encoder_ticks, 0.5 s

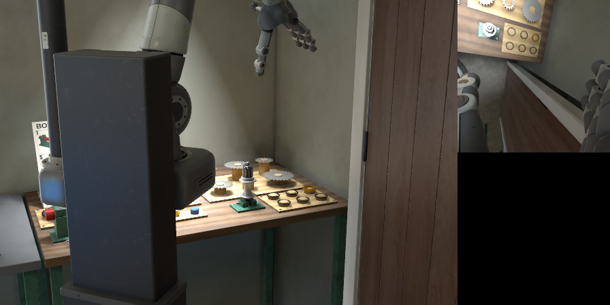R joints 23 11 16 95 -20 59 13, 668 -95 500, 41 -6 -91, 75 -55 37, 152, tips 0 -92 176, 30 90 178, 0 90 178, -30 90 178. Torso joints 868. Base. Camera -1013 -602 683, 89 36 -26, 38 -93 -1
2309,2174,2233,3126,1818,2715,2193,152,0,-92,176,30,90,178,0,90,178,-30,90,178,868,0,0,2048

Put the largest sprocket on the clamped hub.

2185,2168,2164,3105,1855,2682,2469,152,0,-92,176,30,90,178,0,90,178,-30,90,178,869,0,0,2048
